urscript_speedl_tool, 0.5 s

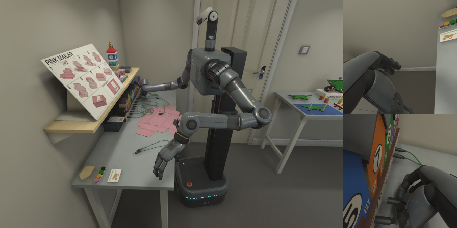R -312 720 1550, -40 91 -4, 24 15 96, 0, tips 17 33 108, 25 54 109, 6 45 63, -14 44 56. L -18 569 514, 0 100 0, 80 0 59, 96, tips 17 13 122, 29 -106 123, 6 -107 125, -18 -107 121. Base. Camera 743, 0 51 86, 100 0 0

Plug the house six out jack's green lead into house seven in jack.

speedl(in_tool([0.013, -0.002, 0.008, 0.00, 0.00, 0.00]), a=5) # right
rq_move(255) # right
set_thumb([0.001, 0.006, -0.002]) # right
set_index([-0.002, -0.002, -0.001]) # right
set_middle([0.000, 0.000, 0.000]) # right
set_ring([0.000, 0.000, 0.000]) # right
speedl(in_tool([0.000, 0.000, 0.000, 0.00, 0.00, 0.00]), a=5) # left
rq_move(0) # left
set_thumb([0.000, 0.000, 0.000]) # left
set_index([0.000, 0.000, 0.000]) # left
set_middle([0.000, 0.000, 0.000]) # left
set_ring([0.000, 0.000, 0.000]) # left
set_base([0.000, 0.000, 0.000])
